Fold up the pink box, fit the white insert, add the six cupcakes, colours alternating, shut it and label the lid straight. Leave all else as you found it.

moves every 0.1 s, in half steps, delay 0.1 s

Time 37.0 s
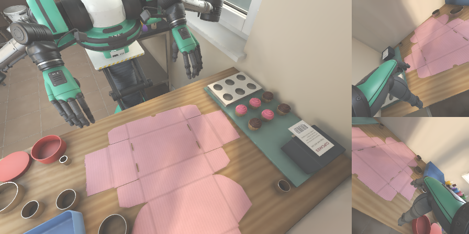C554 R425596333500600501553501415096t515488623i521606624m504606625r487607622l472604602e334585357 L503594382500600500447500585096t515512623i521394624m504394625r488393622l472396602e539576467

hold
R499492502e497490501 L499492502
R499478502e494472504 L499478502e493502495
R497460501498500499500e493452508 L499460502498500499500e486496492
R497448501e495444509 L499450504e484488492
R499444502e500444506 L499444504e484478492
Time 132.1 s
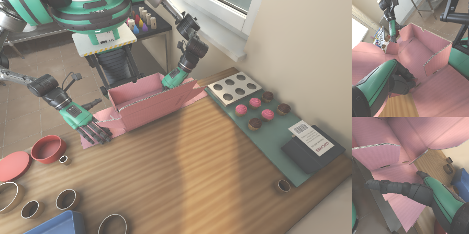C554 R411637340496600503585505448096t614508568i527644597m504657597r483645597l462623585e315590385 L492624372504599490591500542000t516460624i521448626m504450623r488452620l473452609e512595464

Rm501497505
Rm502495507 Lm500490502
Rm502495507 Lm500492500
Rm502493508 Lt503465481m501490502
Rm503492509 Lt503466481i497527486m501484505
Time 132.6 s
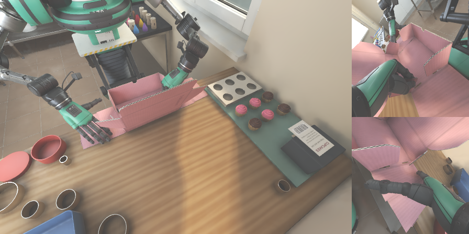C554 R412637339496600503585505448096t614508568i527644597m504655600r483645597l462623585e315590385 L492624372504599490591500542000t516459624i521447626m505443624r488452621l473452609e512595464

Rm503493507 Lm501484505
R497504501501500503500m502495505 Lm501483504
Rm501497502 Lm501483502
R499504502m500497502 Lm501482501
Rm498497502 Lm501483500
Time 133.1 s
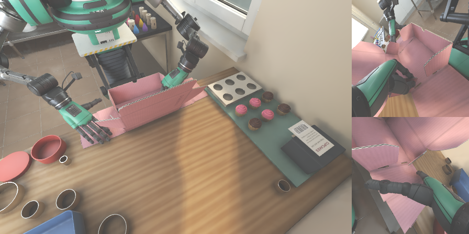C554 R411637339496600502585504448096t614508568i527644597m506653602r483645597l462623585e315590385 L492624372504599490591500542011t516459623i521447626m507419630r488451621l473452609e512595464

Rm497497503 Lm500484498
Rm497497505
Rm498495507
hold
Rm501495506 L500502500
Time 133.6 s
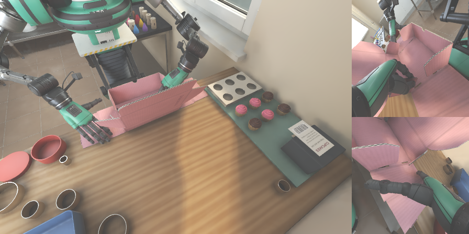C554 R412637340496600502585505448096t614508568i527644597m503654602r483645597l462623585e315590385 L492624372504599490591500542022t516459623i521447626m507397628r488451621l473452609e512595464

Rm503495505e512524519
Rm504497503e524546537
Rm505502497e534556545
Rm504502496e538554546
R500502500m503502496e543550546
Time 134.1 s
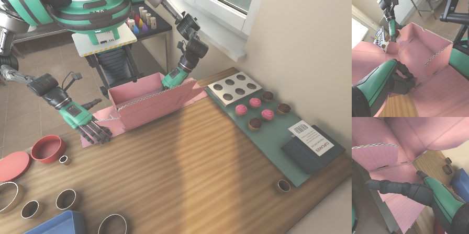C554 R411637339496600502585504448096t614508568i527644597m505653602r483645597l462623585e319597391 L492624372504599490591500542022t516459623i521447626m507397628r488451621l472452609e512595464

Rm500500499e545542542
Rm497499501
Rm497499503
hold
Rm498498503
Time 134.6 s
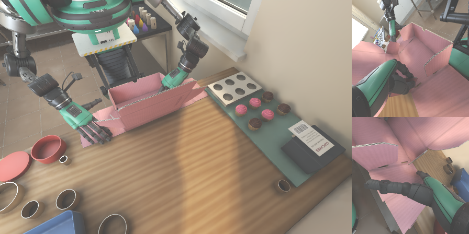C554 R411638340496600503585505448096t614508568i527644597m505655600r483645597l462623585e327606399 L492624372504599490591500542022t516459623i521447626m507397628r488451621l472452609e512595465

Rm498496505
R498496499m497496504 L500502500503500499500
R497476498m497498502 L498504499507498492500
R495456497m498501498e505500487 L497506498512496484500
R494460499m501501498 L495506497514494480500
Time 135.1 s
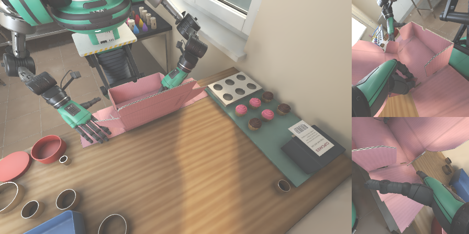C554 R411634339496600503585505448096t614508568i527644597m502652604r483645597l462623585e326605399 L492624372508599493590496543022t516459623i521447626m507397628r488451621l472452609e513594464

R489480507499500495500m502501499 L497508498514494480500
R471512529494498483500m502500500 L497508498514494480500
R452538553487496471500e447482643 L499508497514494480500
R439552573482494464500e452466692 L498510499514492480500
R433554583481496461500e453430688 L498510499515492479500
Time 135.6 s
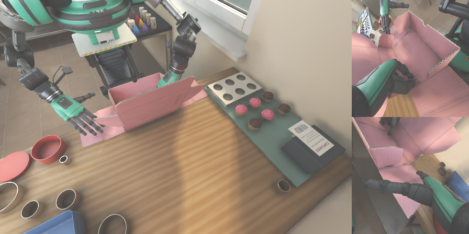C554 R404635347511599496586489450096t614508568i527644597m504653602r483645597l462623585e320603412 L491625372525597505586476546023t516460624i521447626m507397628r488452620l473452609e513593458

R437544579481498466500e450406640 L499510497514494480500
R447532566483500474500e453404588 L502508497512496484500
R456526560487502479500e470420563 L501510498510496487500
R459526557489502480500e508450577 L503510499513494486500
R459528557486502480500e554480597 L503512499516494481500m501488496
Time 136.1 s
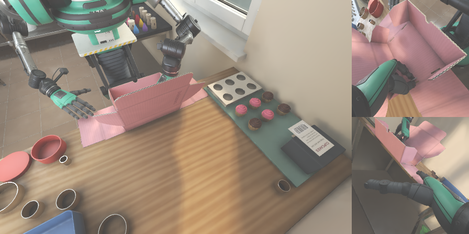C554 R390644365536591481579459455096t614508568i527644597m504653602r483645597l462623585e309583446 L490625372538592514579460547023t517460624i521446627m507397628r488453620l473452609e512592452

R470536547486502480500 L504512500515494483500m501486496
R486548529489504484500 L505512503m500483495
R502550504492504490500 L504514505507500492500m498483495
R515540483496504495500e518536485 Li497530485m496483495
R522526467e486530461 Lm495483495
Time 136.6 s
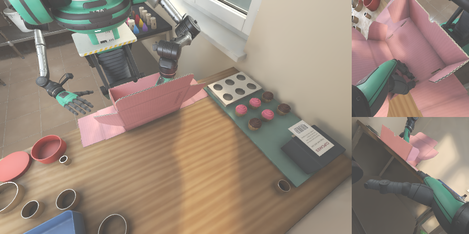C554 R386655372547583471571444457096t614508568i527644597m504653602r483645597l462623585e325585463 L490625371542589519575454548025t517459623i521445627m508394626r488452620l473452609e511591449

R526512455e472526449
R521502461e479518457 L505512503
R512498479
hold
hold
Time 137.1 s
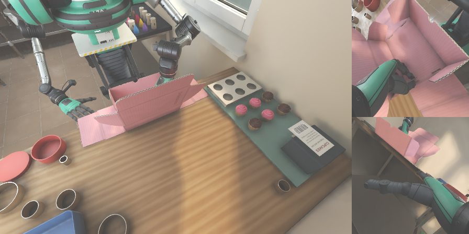C554 R390657364547583471571444456096t614508568i527644597m504653602r483645597l462623585e321590454 L490625371542589519575454547027t517459624i521445627m506390624r488452620l473452609e511591449

hold
R496466495502496504500 L502516501
R494430490505490507500 L501518498507500492500
R503416483507486511500e407438434 L501518498m503500502
R513420478507484511500m500502499e407436410 Lm505503503
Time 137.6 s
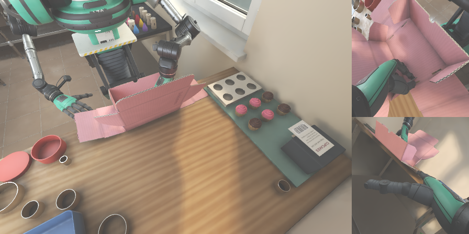C554 R389648363545585475575448459096t614508568i527643597m504652603r483645597l462623585e314586451 L490625371542589518575455548028t517460624i521445627m506388623r488453620l473452609e511591449

R520428474504478509500e430452406 Lm506505504
R520438474504472509500i500504496e464482423 Lm506504503
R519446476504468509500i500505494m500499501e487506439 Lm505501502
R516452477502466508500i500505493e498518441 Lm504496501
R516456477501464505500i500504494
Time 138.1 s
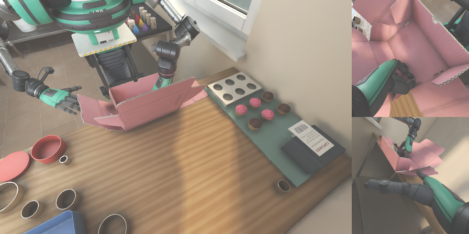C554 R394631357542590488587457476096t614508568i526644597m504654602r483645597l462623585e299577429 L489625370542589518575455549026t518460624i522446627m510392626r489455619l473452609e511591448

R520458477501464505500i501504494
R528460479502464504500i503504494 L507520509511502493500
R532466484501464503500i504504494
R538468487501464503500i504504494
R539470488501464503500i503504494
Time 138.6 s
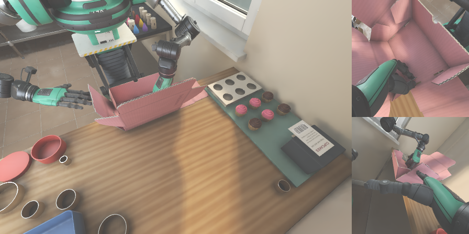C554 R400621353540592502592460506096t614508568i528645595m504653602r483645597l462623585e299578407 L490625370541589518575455549026t518460624i522446627m510391627r489454619l473452609e511591448

R542472488501464503500i501504493
R544474489499464502500i498502497m501501498
R548482489500466500500i498500500m501502497
R553490492502470497500i498499501m501503496e557540443
R558504499504476489500m501503496e559566470
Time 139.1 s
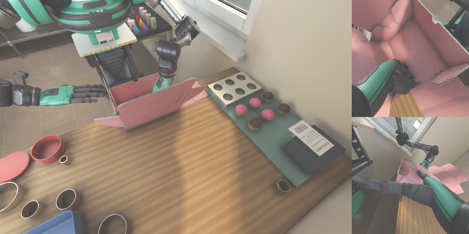C554 R411615351535593515586462534096t614508568i528646594m505653602r483645597l462623585e306574382 L490625370541589518575455549026t518460624i522446627m510391627r489454619l473452609e511591448

R559516509507484483500e555568488
R554528518509492480500m500501499
R546530520510498478500m499499502
R529522514506500485500m498497504
R513508505m497496505
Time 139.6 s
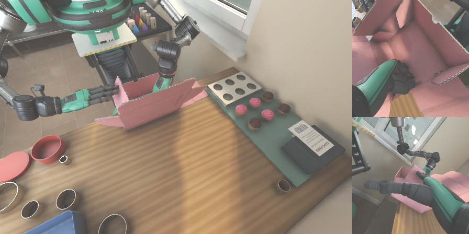C554 R424620354548584526574446539096t614508568i527644597m505654601r483645597l462623585e319590379 L490625370541589518575455549026t517460624i522446627m510391627r489454619l473452609e511591448

Rm497496505
R503502499
hold
Rm499498502
R506504501502502501500m500499500 L505520507509502493500
R526510511503502495500m501502497 L501520505505504499500
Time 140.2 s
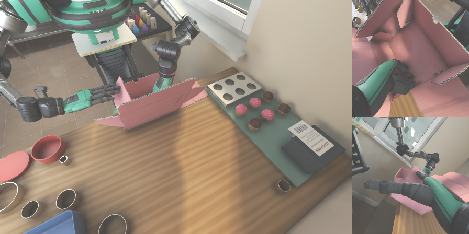C554 R425620355549583526574445539096t614508568i527644597m504653603r483645597l462623585e320592380 L490625370541589518575455549027t517460624i522446627m510391627r489454619l473452609e511591448

R545516522506502490500m501501497 L499522506501506503500
R555518528508500486500 L499524509497506505500
R555518528509500484500m500499501 L502526513493506508500m497488495
R553518529508502486500m499497505 L501528514490506508500m494489495
R546518525507502488500i501505494m499495507r499500500 L502530513488506512500m493488495
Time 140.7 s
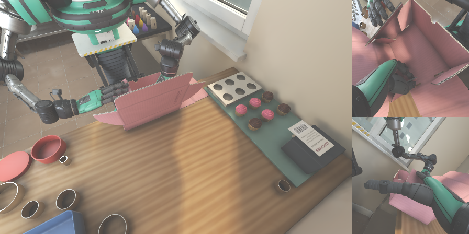C554 R435624360558576530567435535096t614508568i527644597m505655599r483645597l462623585e327599384 L489626371536593511579464550025t518460624i521447626m509393627r489455619l473452609e512593453

R533522515505500491500m499496506r499499501 L501530510488504512500m495484494
R519526507502500492500i501504493m500500501 L500528507489504510500m499484495
R511530504503500495500i500502497m501502498l498499500 L500524504495502504500m505488497
R508530502502500497500i499500500m502505493l496498501 Lm507507504
R506522501i500499501m502505493r501500500l495496503 Lm510514506
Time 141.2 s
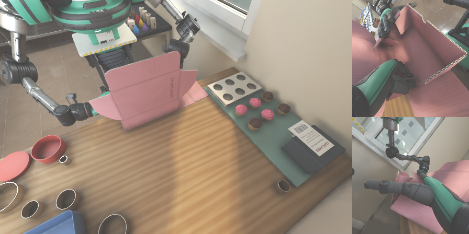C554 R443629364565569533561427531096t614508568i527647592m504654602r482644598l462624584e333606388 L489629372527596498583478551033t518460624i521447626m503376621r489455619l473452609e512595463

Rm502505493r501501500l496494507 L502516501505502499500m510516505
Ri501502497m502505493l496494507 Lm509518505
Ri501504494m500501498 Lm508518504
Rm499497504r500501498l499492509 Lm505518504
Rt502494494i500501497r499504494l501491510
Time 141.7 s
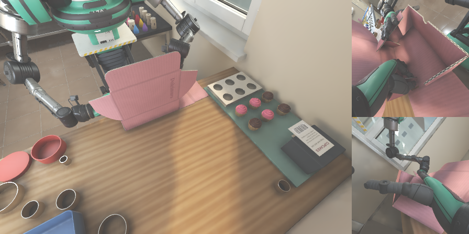C554 R443630364566567533559426532096t614508568i527648591m506659594r482646596l459624583e334606389 L488629372526597497583480552029t518460624i521446627m511384624r489455619l473452609e512595463

Rt497483499i500497504m499500500l501492509
Rt497493507i500497505m499502497r499504493l501496504
Rt495503510i500499501m499505493r500502496l500499501
Rt497514510i500502497m499502497r500500499l500501498
Rt496524512i499501498m500502497
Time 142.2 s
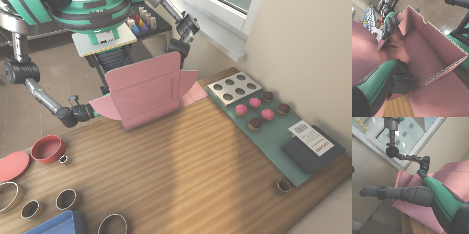C554 R443630364566568532559426532096t611499572i527646594m504656599r482648594l460624583e334606389 L488629372525597497583480552027t518460624i521446627m513389624r489455619l473452609e512595463

Rt491535514i499499501m500499501r500503496l500498501
Rt486540512i499496505m500502497r500504493l501495505
Rt481539507i499492509m500505493l502493508
Rt479533501i500491509m501505493r500500499l501496506
Rt474534498i500493508m500502497r500499501l500497505
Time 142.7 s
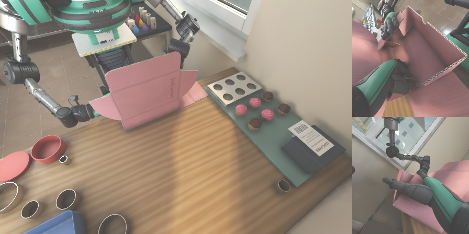C554 R443631364566568533560427532090t598545589i526643597m504657598r482650591l460623585e334606389 L488628372525597497583480552027t518460624i521447627m513389625r489455619l473452609e512595463

Rt471530493i501499501m500497504r500499501l500497505
Rt469526491i502505496m500495507l499499502
Rt469520489i502510489m500495506l499501498
hold
hold
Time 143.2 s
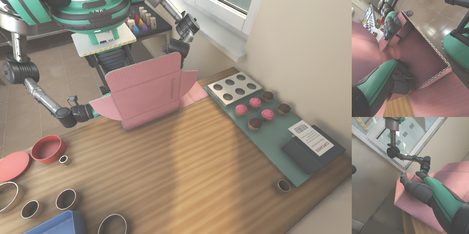C554 R442631365566568533559427533054t569581583i528643597m504655600r483645597l459621588e334606389 L488628372526597497583480552027t518460624i521447627m513390625r489455619l473452609e512595463

R508506498501502514500
R504504498495502525500
R504504498492502530500e481474466
R504502498491500527500
R505502499496500519500t508491506i499497504l502504495
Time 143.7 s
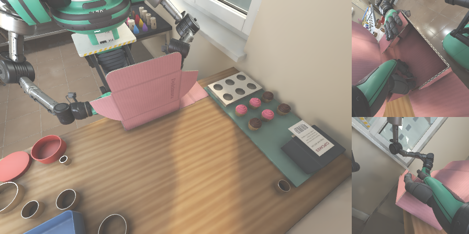C554 R441632365559576528567435535049t559587579i528647592m504654601r483645597l459620588e331603386 L488628372526597497583480552026t518460624i521447627m513390625r489456619l473452609e512595463

R508500498500500512500t513483509l503504495
Rt510483510l503504495
Rt505487505i499498502l501504495
Rt502494501i499498502m500499502r500502497l499504495
Rt498505495i498492509m500486513r501494507l496503495
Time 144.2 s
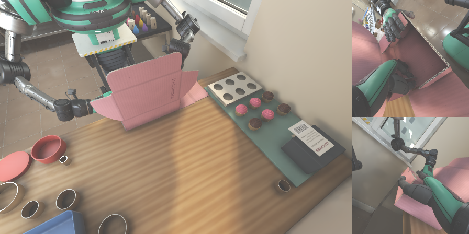C554 R441631364553580527571441537065t569569589i527644597m504654601r483645597l463624585e330601383 L488628372525597497583480552026t518460624i521447627m513390625r489456619l473452609e512595463

Rt494512493i497495506m499486513r503487513l496502496
Ri497487511m499485512l498500499
Rt496507497i498486511m499484510r502492507
Rt491508495i501486510m498484509l500501499
Rt491507496i504485509m497483508r501497502
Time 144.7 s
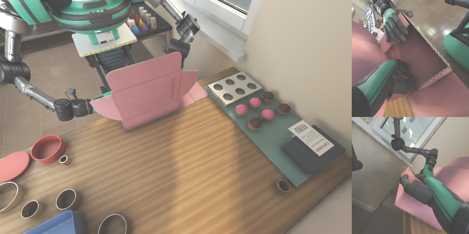C554 R441631365553581527572441537039t565578582i523630610m503634618r485633610l459624584e330601383 L488628372525597497583480552026t518460624i521447627m513390625r489456619l473452609e512595463

Rt493504497i505484508m499483507l500501499
Rt495501499i505484507m502482505
Rt498498501i506483506m504482504l501499501
R502502497t499495503i505482505m504482503
Rt500494503i502483504m503482502l500498502
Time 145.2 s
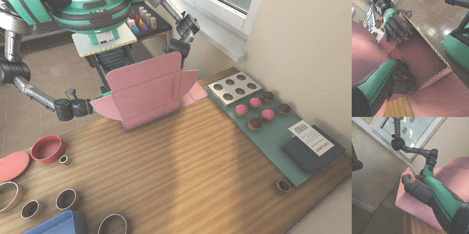C554 R441632365553581527572441537012t560581579i531609621m504607629r486630612l460625583e330601383 L488628372525597496583480552026t518460624i521446627m513390625r489456619l473452609e512595463

Rt500495502i497483503m501482501
Rt499499499i492484502m499482500l500499501
Rt497503495i491486501m498497498r500495503
Rt496506493i492485500m498496498r501486508
Ri496493502m499497499r500484509
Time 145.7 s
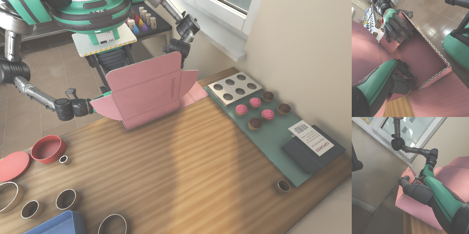C554 R441632365552581527572441537000t561575580i526587626m505585630r486629612l460623585e330601383 L488628372525597496583480552026t518460624i521446627m513390625r489456619l473452609e512595463

Rt497504496i499483498r499483507
Rt496502498i500483498r496483506
Rt496501499i500487498r496482505
Rt495501500i500495500r498482503
Ri500499500r501482502
